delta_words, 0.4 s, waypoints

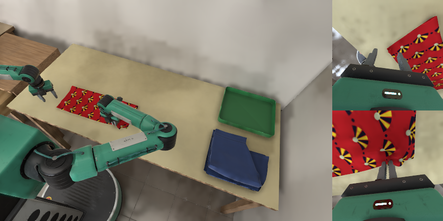R -279 985 545, 0 100 -1, 94 0 -34, 8. L -685 922 680, 1 100 0, 91 -1 42, 60. Base. Camera 1006, 3 84 55, 100 -4 0

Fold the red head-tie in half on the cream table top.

R right 2 up 33 away 5 tipaway 0 open 13 L right 0 B500500500
